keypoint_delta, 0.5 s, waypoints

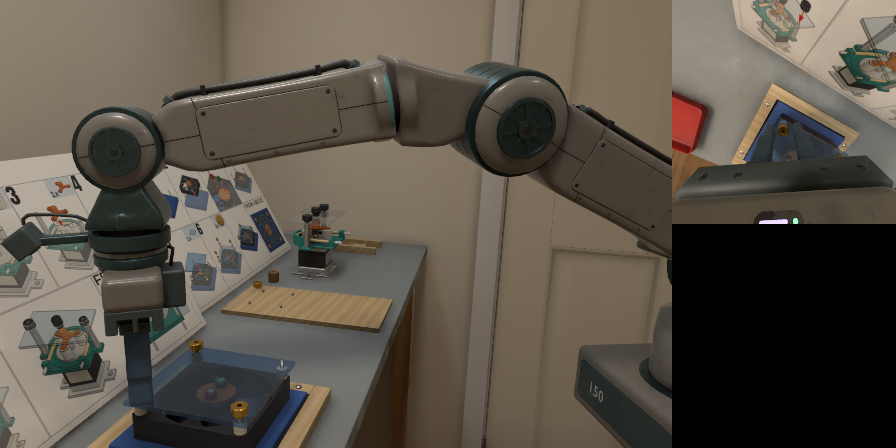R -182 267 476, 0 100 0, -34 1 94, 27. Base. Camera 341, 0 22 98, 100 -2 0

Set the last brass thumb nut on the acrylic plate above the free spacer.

R507463558505500503494500498 B500500500
